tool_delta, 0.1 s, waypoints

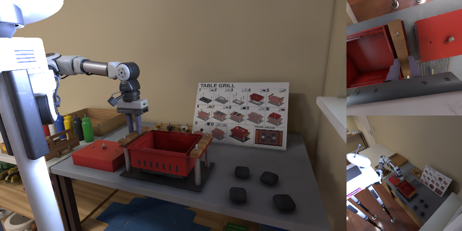R -166 276 786, 0 100 0, -91 0 41, 25. Base. Camera 423, -2 28 96, 100 6 0

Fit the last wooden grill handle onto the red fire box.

R500500511500500500475 B501501500
